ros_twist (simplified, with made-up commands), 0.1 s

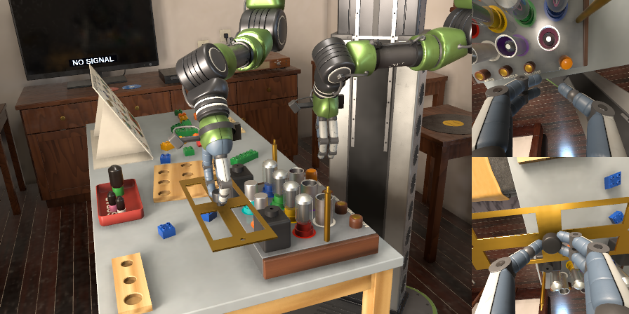R 577 -102 178, 0 0 -100, -68 -73 0, 19, tips 0 -18 144, 12 18 147, -12 17 146. L 244 -23 156, 0 -1 -100, -84 -54 0, 26, tips 0 21 143, 12 -22 145, -12 -22 145. Base. Camera 1225 349 570, -78 -50 -38, -52 85 -6

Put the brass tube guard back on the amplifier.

right_twist: {linear: {x: -0.211, y: 0.062, z: 0.064}, angular: {x: 0.00, y: 0.00, z: 0.00}}
right_gripper: {position: 0.004}
right_thumb: {thumb_x: 0.000, thumb_y: 0.000, thumb_z: 0.000}
right_index: {index_x: 0.000, index_y: 0.000, index_z: 0.000}
right_middle: {middle_x: 0.000, middle_y: 0.000, middle_z: 0.000}
left_twist: {linear: {x: -0.083, y: 0.100, z: 0.019}, angular: {x: -0.02, y: 0.00, z: -0.39}}
left_gripper: {position: 0.033}
left_thumb: {thumb_x: 0.000, thumb_y: 0.000, thumb_z: 0.000}
left_index: {index_x: 0.000, index_y: 0.000, index_z: 0.000}
left_middle: {middle_x: 0.000, middle_y: 0.000, middle_z: 0.000}
cmd_vel: {linear: {x: 0.000, y: 0.000}, angular: {z: 0.00}}
